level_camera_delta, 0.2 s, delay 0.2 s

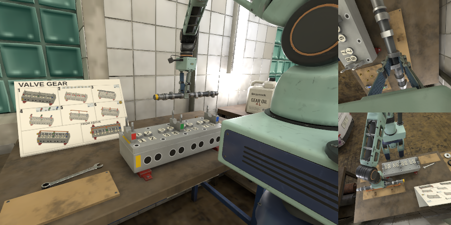R 81 143 887, -2 100 0, -53 -1 85, 25. Base. Camera 1159, 1 27 96, 100 -2 0

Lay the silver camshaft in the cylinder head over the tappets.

R509472419501500498476
